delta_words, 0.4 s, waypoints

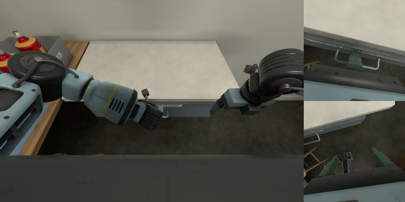R 280 377 190, 5 100 7, 100 -5 -1, 100. L -13 523 282, -4 81 59, 100 4 2, 0. Base. Head 0 58. Camera 1248, 0 85 53, 100 0 0

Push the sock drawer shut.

R away 1 tipaway 0 L left 3 up 3 away 20 tipaway 1 ccw 1 E500500
